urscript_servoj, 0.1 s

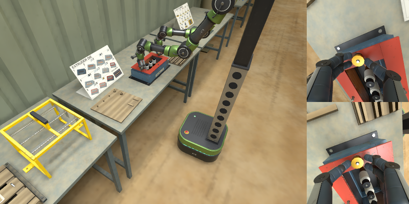R joints -18 22 69 -22 -64 -140, 623 -78 979, -10 2 -99, -95 30 10, 30, tips 0 -25 145, 12 23 147, -12 23 146. L joints 3 23 68 22 -63 139, 643 225 979, -9 5 -100, 84 -53 -10, 27, tips 0 23 145, 12 -22 146, -12 -21 146. Torso joints 833. Base. Camera -101 1384 1846, 34 -64 -68, -88 -48 1
servoj([-0.3101, 0.3888, 1.1969, -0.3756, -1.1124, -2.4420]) # right
rq_move(193) # right
set_thumb([0.000, -0.025, 0.145]) # right
set_index([0.012, 0.023, 0.147]) # right
set_middle([-0.012, 0.023, 0.146]) # right
servoj([0.0601, 0.3935, 1.1877, 0.3837, -1.1064, 2.4305]) # left
rq_move(200) # left
set_thumb([0.000, 0.023, 0.145]) # left
set_index([0.012, -0.022, 0.146]) # left
set_middle([-0.012, -0.021, 0.146]) # left
set_torso([0.833])
set_base([0.000, 0.000, 0.0000])

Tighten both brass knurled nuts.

servoj([-0.2782, 0.3579, 1.2417, -0.1460, -1.0026, -2.8875]) # right
rq_move(194) # right
set_thumb([0.000, -0.024, 0.145]) # right
set_middle([-0.012, 0.023, 0.147]) # right
servoj([0.0230, 0.3660, 1.2284, 0.1403, -0.9991, 2.8895]) # left
rq_move(202) # left
set_thumb([0.000, 0.022, 0.145]) # left
set_base([0.000, 0.000, 0.0001])
